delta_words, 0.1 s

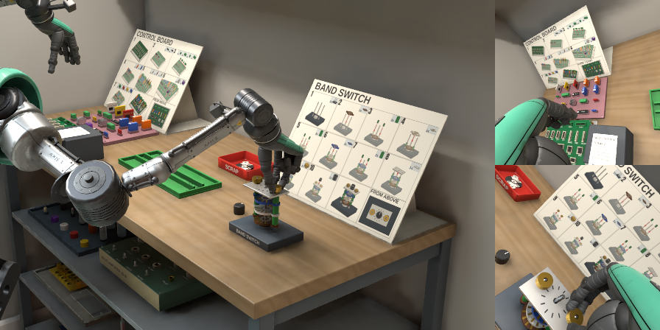R 62 552 1392, 0 100 0, 58 0 82, 12, tips 10 33 124, 23 57 124, 7 62 125, -10 40 59, -21 39 54. L -480 397 1845, 0 100 0, -32 0 -95, 96, tips 15 12 123, 21 -106 124, 4 -106 125, -13 -107 122, -28 -104 102. Base. Camera 1525, 0 34 94, 100 -1 0

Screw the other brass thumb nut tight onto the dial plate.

R right 1 up 1 away 1 cw 20 close 12t510530487i498488495m499485493r500501498l500500499 L away 1 B500500501
